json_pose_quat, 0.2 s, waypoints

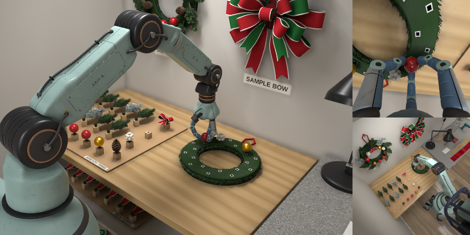R 616 -96 59, 6 -1 -100, 41 91 2, 27, tips 0 -21 145, 19 11 145, -18 11 145. Base. Camera -393 -678 690, 73 52 -43, 59 -80 3
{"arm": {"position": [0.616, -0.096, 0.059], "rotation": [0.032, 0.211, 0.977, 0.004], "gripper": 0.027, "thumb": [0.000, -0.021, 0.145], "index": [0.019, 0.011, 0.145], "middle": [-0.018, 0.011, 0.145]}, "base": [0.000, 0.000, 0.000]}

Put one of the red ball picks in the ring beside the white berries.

{"arm": {"position": [0.616, -0.096, 0.052], "rotation": [0.029, 0.211, 0.977, 0.004], "gripper": 0.012, "thumb": [0.000, -0.007, 0.139], "index": [0.001, 0.001, 0.136], "middle": [0.000, 0.000, 0.135]}}
